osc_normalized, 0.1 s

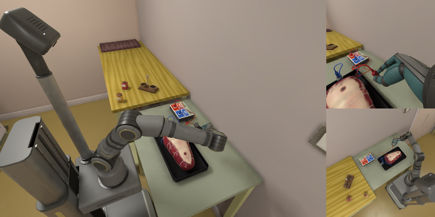R 507 -39 185, -26 64 -72, 93 38 0, 2, tips 12 28 104, 13 48 105, 6 37 53. Base. Camera 148 -495 772, 28 73 -63, 93 -37 -2

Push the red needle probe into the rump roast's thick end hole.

[-0.055, 0.064, 0.007, 0.068, 0.042, 0.077, 1.00, 0.000, 0.000, 0.000, 0.000, 0.000, 0.000, 0.000, 0.000, 0.000, 0.000, 0.000, 0.000]
